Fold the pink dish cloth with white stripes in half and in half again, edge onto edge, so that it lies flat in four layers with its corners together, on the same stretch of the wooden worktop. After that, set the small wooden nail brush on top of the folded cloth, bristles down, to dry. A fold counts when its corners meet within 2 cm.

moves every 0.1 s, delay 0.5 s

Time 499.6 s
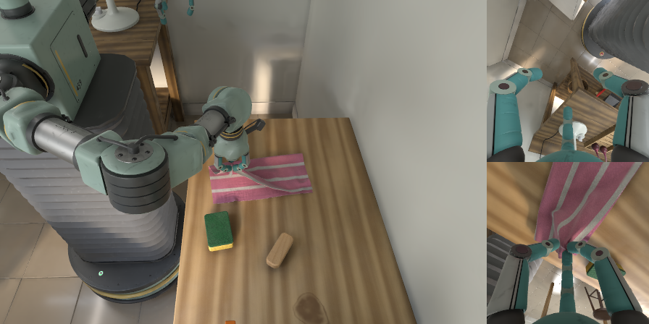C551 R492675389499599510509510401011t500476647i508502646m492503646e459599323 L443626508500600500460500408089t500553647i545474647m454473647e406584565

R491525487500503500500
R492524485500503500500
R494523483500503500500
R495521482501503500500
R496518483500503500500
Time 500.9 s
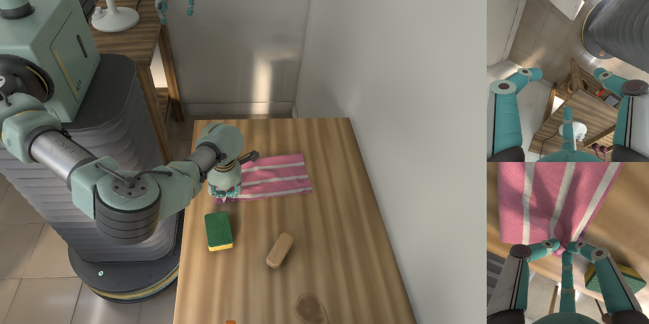C551 R488693379499599510501510401011t500476647i508502646m492503646e454609316 L443626508500600500460500408089t500553647i545474647m454473647e406584565

R500499500
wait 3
Rt500503500i510509501m489508501
Rt500501500i515512500m484511500
Ri516512500m484511500
R499497500t500499500i507504500m493504500
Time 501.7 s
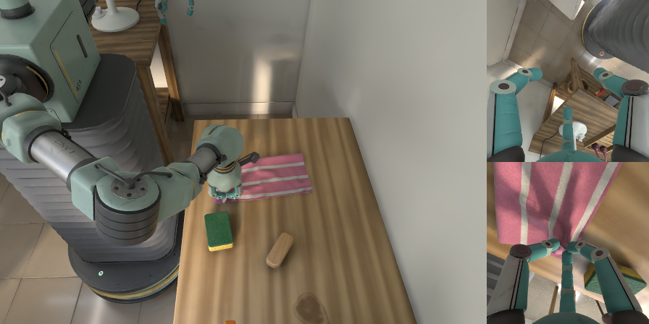C551 R488693379499599510500510401011t500476647i508502646m492503646e454609316 L443626508500600500460500408089t500553647i545474647m454473647e406584565

R499487500t500499500i501500501m499500501
R500475501
R507462506501499499500m502499500
R517457514502497500500i499499500
R531462526503495500500
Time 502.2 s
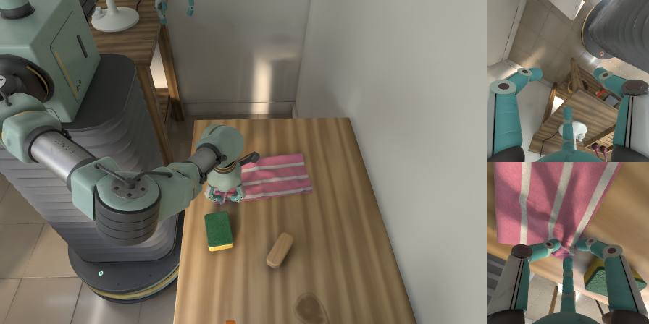C551 R488693379499599510500510401034t500477647i522514646m478513646e454609316 L443626508500600500460500408089t500553647i545474647m454473647e406584565

R541473535504493500500
R545484538504493500500
R543489536504493500500
R536492531503495500500
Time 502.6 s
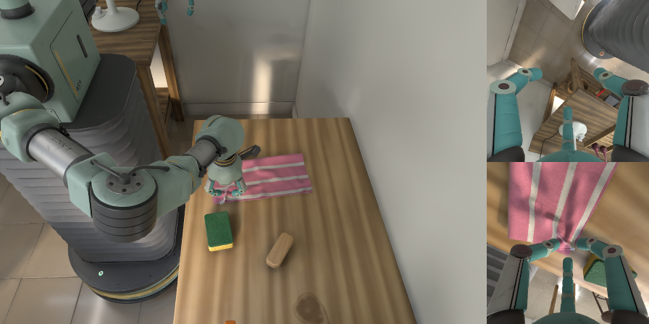C551 R491681381500599511502511401032t500477647i521512647m479512646e455604316 L443626508500600500460500408089t500553647i545474647m454473647e406584565

R529492525503496500500
R518494515502497499500
R508497507
hold
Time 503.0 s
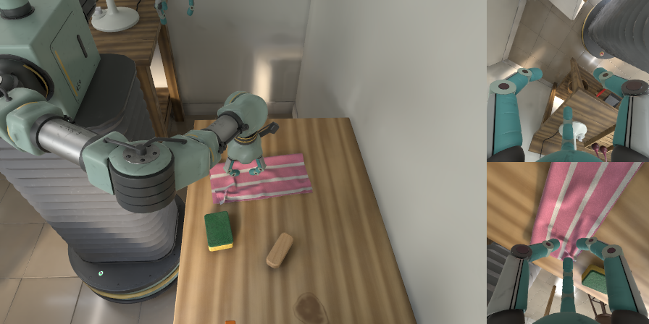C551 R504676392498599515509515402031t500477647i521512647m480512646e463602329 L444626508500600500460500408089t500553647i545474647m454473647e406584565

hold
hold
hold
hold
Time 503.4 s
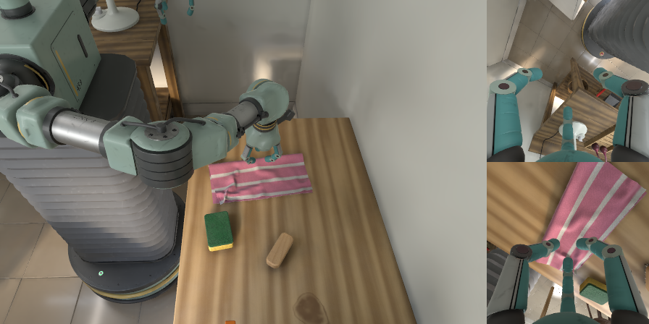C551 R512674399497598517513518402031t500477647i521512647m480512646e467602337 L443626508500600500460500408089t500553647i545474647m454473647e406584565

hold
R499499498
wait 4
R498510499
R498522499
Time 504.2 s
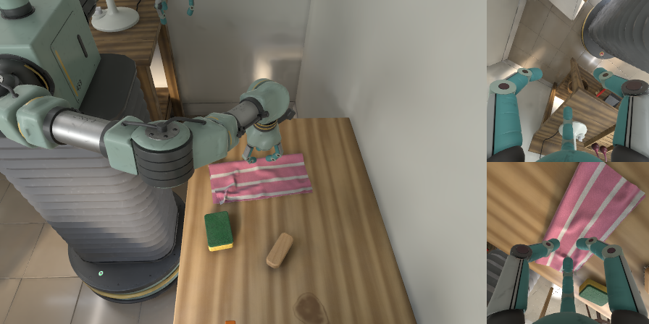C551 R512674399498598517513518402031t500477647i521512647m480512646e467602337 L443626508500600500460500408089t500553647i545474647m454473647e406584565

R497536499
R498542500
R498542500
R498537500500500500500
R498529499
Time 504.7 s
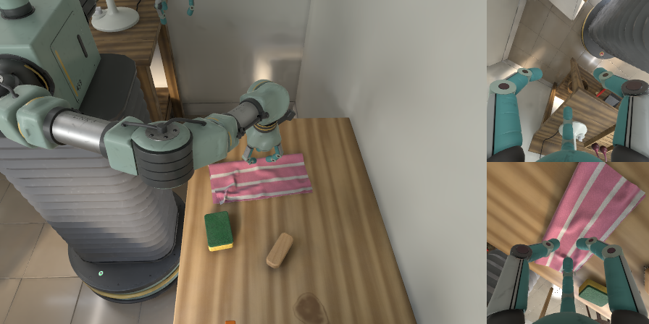C551 R512677399498598517513518402031t500477647i521512647m480512646e467604337 L443626508500600500460500408089t500553647i545474647m454473647e406584565

R498521499
R498512499
hold
hold
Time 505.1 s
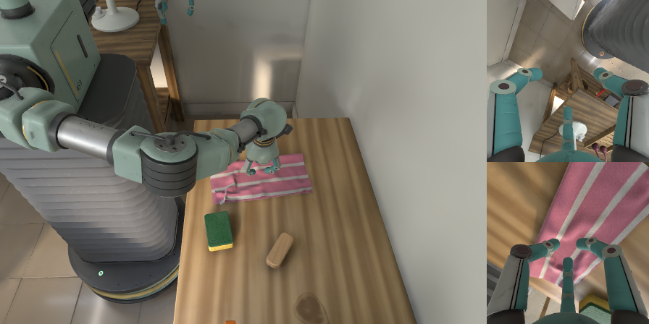C551 R512691399497598517513517402031t500477647i521512647m480512646e467612339 L443626508500600500460500408089t500553647i545474647m454473647e406584565

hold
Rm500501501
Ri501502501
Rt500487500i494497501m506497501
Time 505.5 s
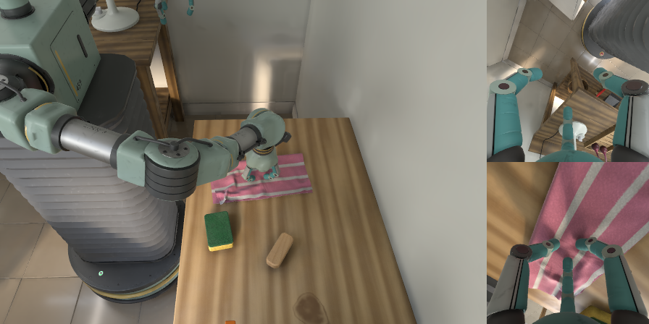C551 R512696399498598517513517402030t500477647i520511646m480511646e467615340 L443626508500600500460500408089t500553647i545474647m454473647e406584565

Rt500481503
Rt500481503i494497501m506497501
Rt500480501i493497500m507497500
Rt500480499i493497499m507497499
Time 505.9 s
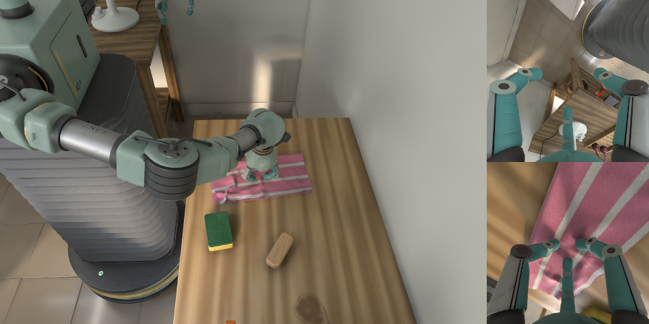C551 R512696399498599517513517402030t500477647i520511646m480511646e467615340 L443626508500600500460500408089t500553647i545474647m454473647e406584565

Rt500480498i492496498m508496498
Rt500483498m508497498
Rt500488498
Rt500491499
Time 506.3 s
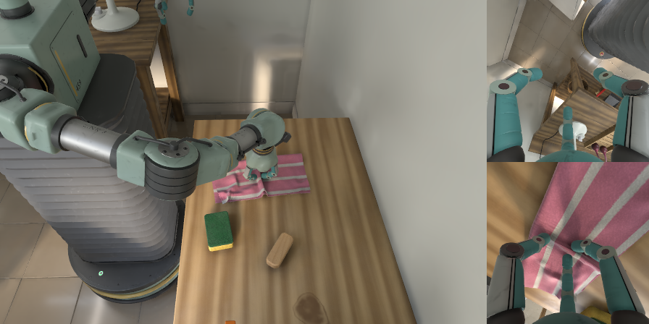C551 R512696399498599517513517402034t500451649i511505646m488506646e467615340 L443626508500600500460500408089t500553647i545474647m454473647e406584565

Rt500493500
Rt500495500
Rt500497500
hold
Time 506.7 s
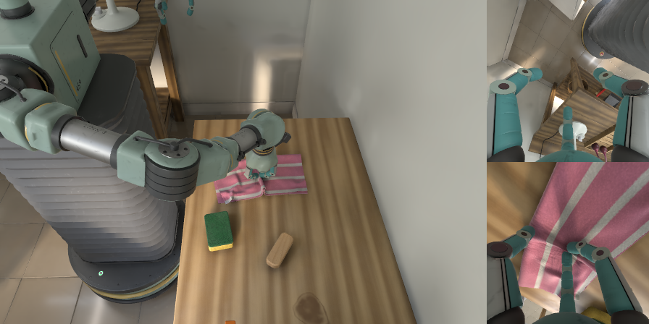C551 R512696399498598517513517402041t500432647i508502645m492503646e467615340 L443626508500600500460500408089t500553647i545474647m454473647e406584565

hold
R500490500
R501478500
R503463500
R504457500
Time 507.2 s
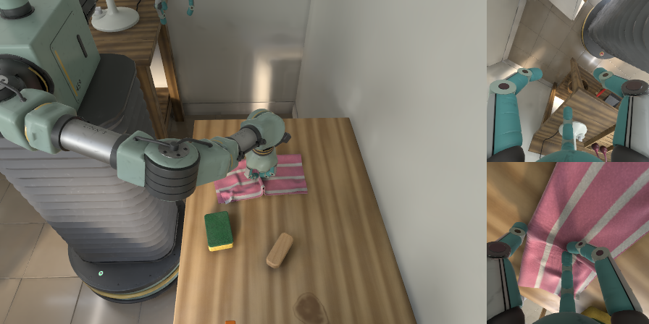C551 R511696399498598517513517402046t500424647i508502645m492503646e467615340 L443626508500600500460500408089t500553647i545474647m454473647e406584565

R502466500
hold
hold
hold
hold
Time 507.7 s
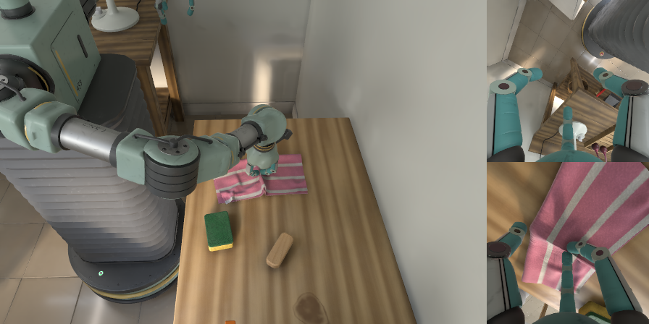C551 R512689399498598517513517402046t500424647i508502646m492503646e467610339 L444626508500600500460500408089t500553647i545474647m454473647e406584565

hold
R500486500
R503473500
R510460501
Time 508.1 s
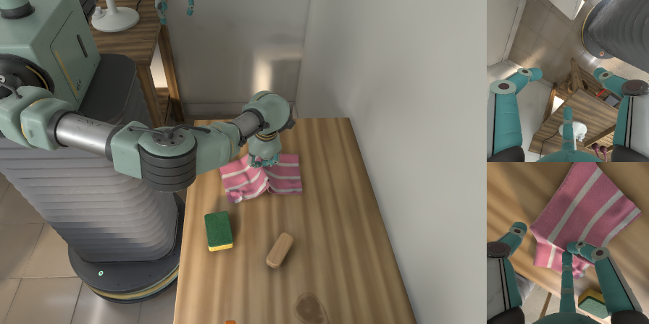C551 R513683399498598517513517402046t500424647i508502646m492503646e467607339 L443626508500600500460500408089t500553647i545474647m454473647e406584565

R517456501
R524456502
R529458503
R531460504
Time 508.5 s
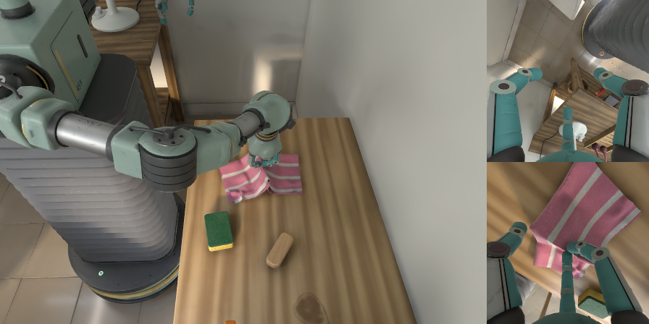C551 R513680399497598517513517402046t500424647i508502646m492503646e468605339 L443626508500600500460500408089t500553647i545474647m454473647e406584565

R531463504
R527468503
R523473502
R514482501
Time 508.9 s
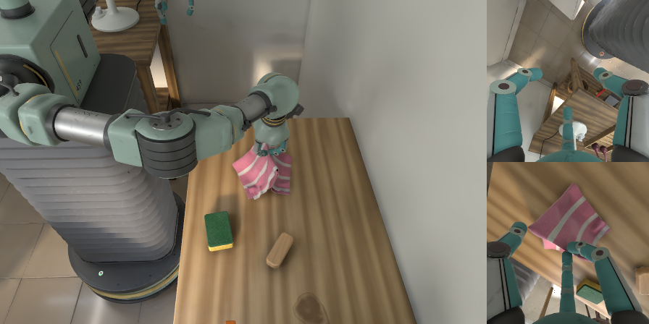C551 R519668400498598517513517402046t500424647i508502646m492503646e469598344 L443626508500600500460500408089t500553647i545474647m454473647e406584565

hold
hold
hold
hold
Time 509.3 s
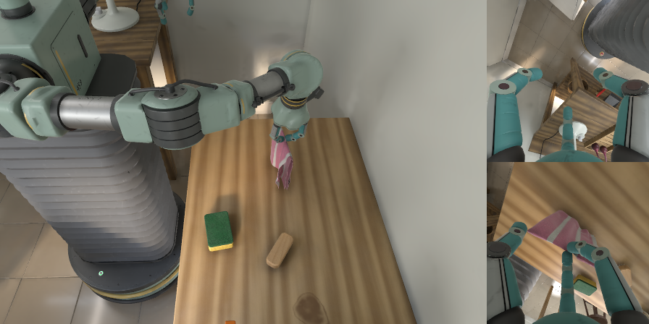C551 R531655402497598517513517402046t500424647i508502646m492503646e471593355 L443626508500600500460500408089t500553647i545474647m454473647e406584565

hold
hold
hold
hold
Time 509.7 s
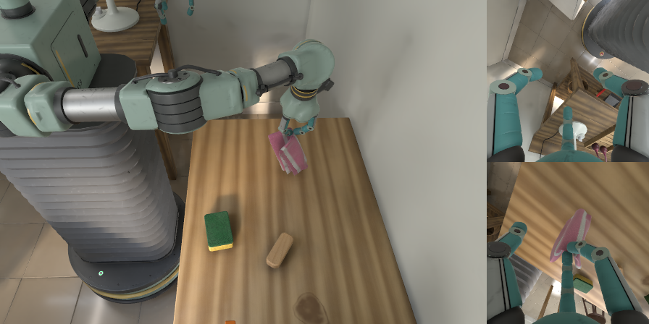C551 R533653402497598517513518402046t500424647i508502646m492503646e471592358 L443626508500600500460500408089t500553647i545474647m454473647e406584565

hold
hold
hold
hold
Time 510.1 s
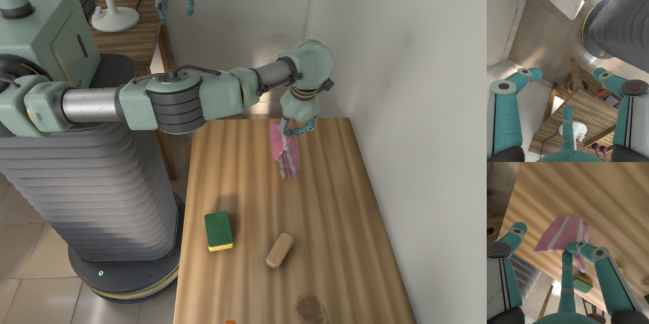C551 R533653402497598517513517402046t500424647i508502646m492503646e471592358 L443626508500600500460500408089t500553647i545474647m454473647e406584565

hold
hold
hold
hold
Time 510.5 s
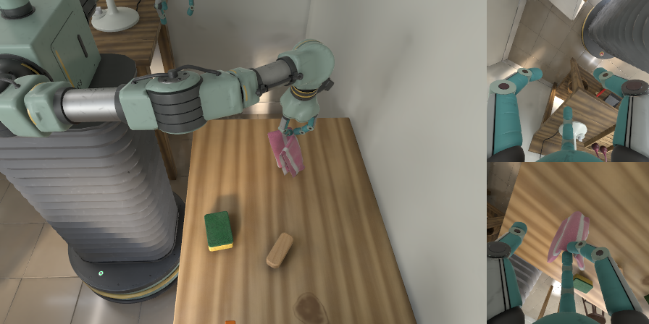C551 R533653402497598517513517402046t500424647i508502646m492503646e471592358 L443626508500600500460500408089t500553647i545474647m454473647e406584565

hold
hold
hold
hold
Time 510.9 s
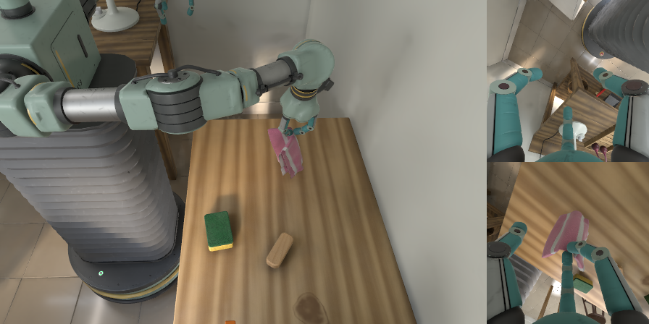C551 R533653402497598517513517402046t500424647i508502646m492503646e471592358 L443626508500600500460500408089t500553647i545474647m454473647e406584565

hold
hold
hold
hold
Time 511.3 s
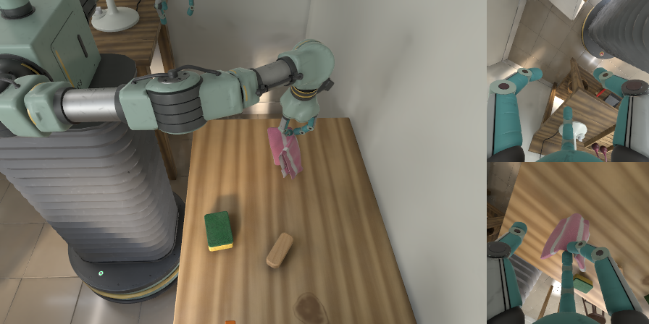C551 R533653402497598517513517402046t500424647i508502646m492503646e471592358 L443626508500600500460500408089t500553647i545474647m454473647e406584565

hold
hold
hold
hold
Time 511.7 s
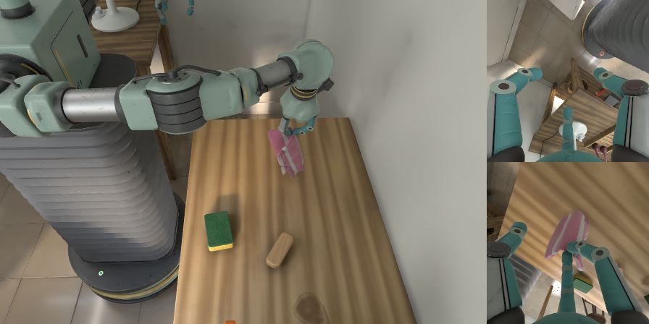C551 R533653402497598517513517402046t500424647i508502646m492503646e471592358 L443626508500600500460500408089t500553647i545474647m454473647e406584565

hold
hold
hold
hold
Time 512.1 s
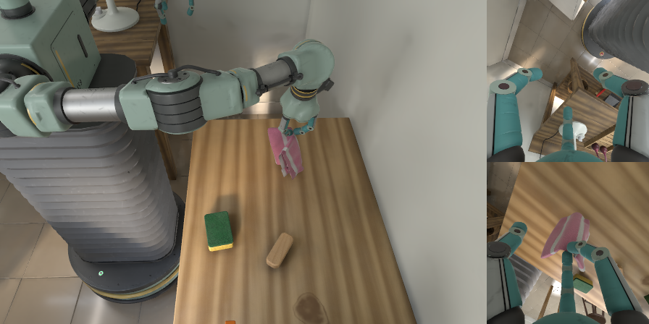C551 R533653402497598517513517402046t500424647i508502646m492503646e471592358 L443626508500600500460500408089t500553647i545474647m454473647e406584565

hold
R497499501500503500500
R496499503500506500500
R495499507500511500500
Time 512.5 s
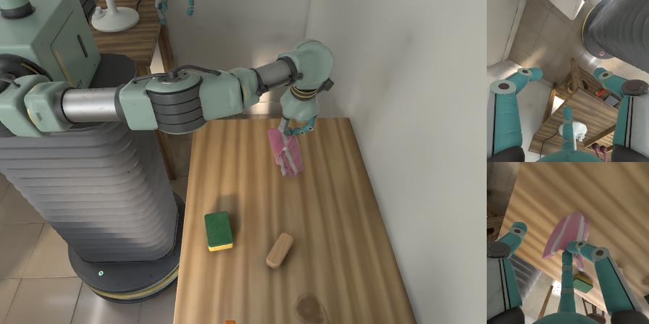C551 R533653402497598517513517402046t500424647i508502646m492503646e471592358 L443626508500600500460500408089t500553647i545474647m454473647e406584565

R494499510500514500500
R493499513500518500500
R492498515500521500500
R491498516500522499500
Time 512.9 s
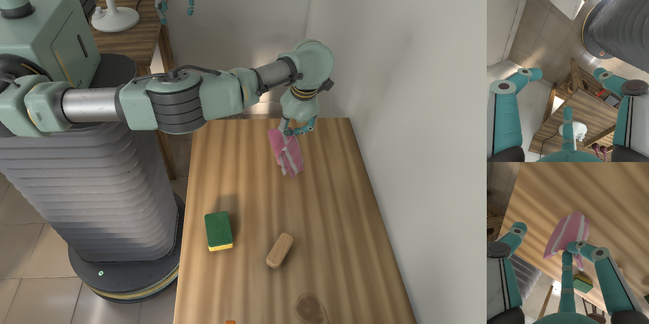C551 R532653402498598517512517402046t500424647i508502646m492503646e471592358 L443626508500600500460500408089t500553647i545474647m454473647e406584565

R491498516500523500500
R491499516500523500500
R491499516500523500500
R491499517500522500500
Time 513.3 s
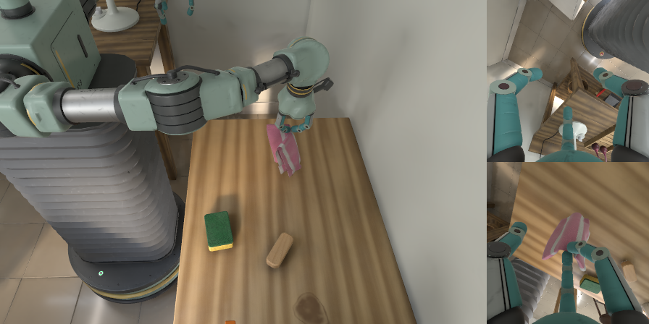C551 R531653407501599517492517402046t500424647i508502646m492504646e471592357 L443626508500600500460500408089t500553647i545474647m454473647e406584565

R491499517501522500500
R491499517501523500500
R492499517500523500500
R491499517500523500500
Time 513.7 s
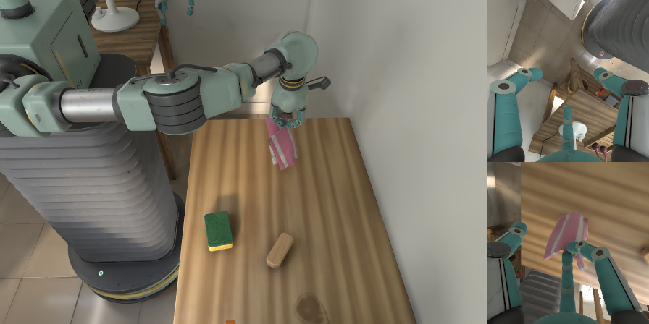C551 R529653412505599516467517407046t500424647i508502646m492504646e471591357 L443626508500600500460500408089t500553647i545474647m454473647e406584565

R491498517500523500500
R491498517500523500500
R492498517500523499500
R491499517500522500500
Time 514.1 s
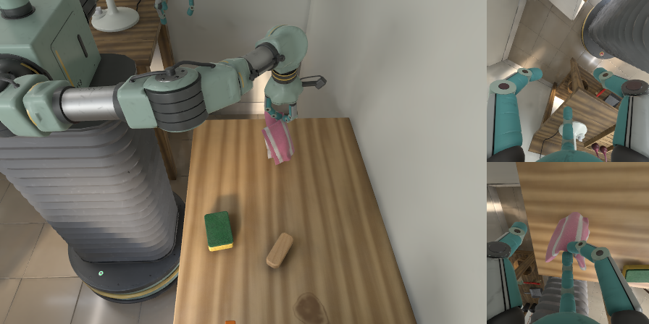C551 R526653418509599514444517419046t500424647i509502646m492504646e471590359 L443626508500600500460500408089t500553647i545474647m454473647e406584565

R492499516500523500500
R491499517500523500500
R492498517500523500500
R492498517500522500500
